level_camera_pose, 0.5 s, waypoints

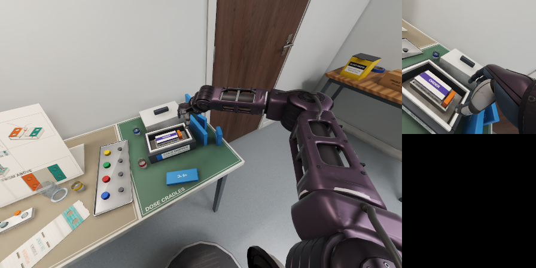R -80 410 468, -23 97 -3, -51 -9 86, 37, tips 13 5 104, 13 73 106, 5 36 61, -8 34 52, -18 33 47. Base. Camera 550, 0 72 69, 100 0 0
R480603367477597497449491586037t500500500i500500500m500500500r500500500l500500500 B500500500

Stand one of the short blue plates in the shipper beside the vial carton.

R492585367471595509425472560037t499501500i500501500m500501502r500499504l501500504
